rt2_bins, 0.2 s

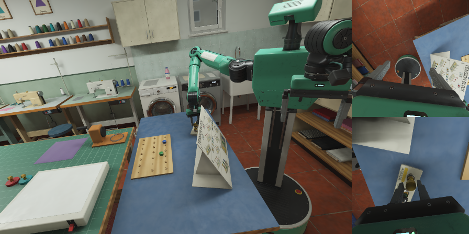R 163 -525 905, 0 0 -100, 65 -76 0, 36. L 610 51 1253, 0 0 -100, 0 -100 0, 110. Base. Camera 1142 -34 1511, -75 -50 -44, -50 86 -12

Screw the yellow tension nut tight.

0 128 128 128 128 128 131 160 128 128 128 128 128 128 0 128 128 128
